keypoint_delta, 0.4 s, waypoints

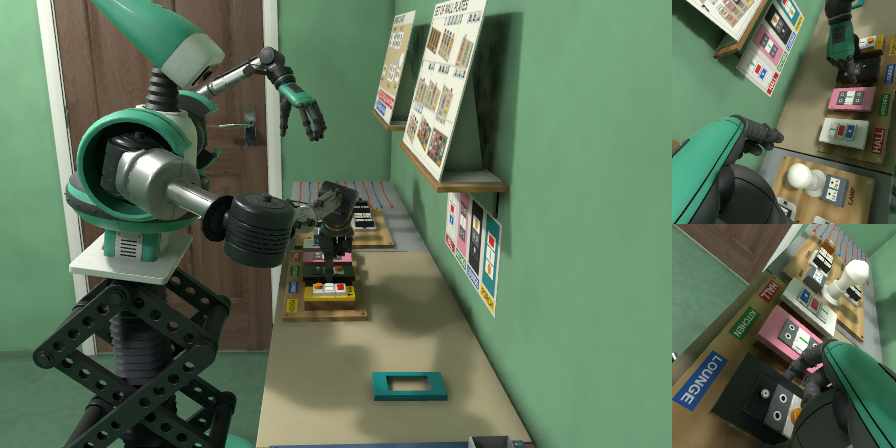R -16 494 1281, 0 100 0, -4 0 100, 47, tips 15 5 124, 15 88 125, 6 45 64, -10 42 58, -21 41 52. L -102 244 1636, 2 100 1, -73 1 68, 96, tips 15 12 123, 21 -106 124, 4 -106 125, -13 -107 122, -28 -104 102. Base. Camera 546, 0 29 96, 100 0 0

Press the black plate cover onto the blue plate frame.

R500485500497500491504500509t500494500i500507500m500499505r500500502l500499502 L500500500 B500500500
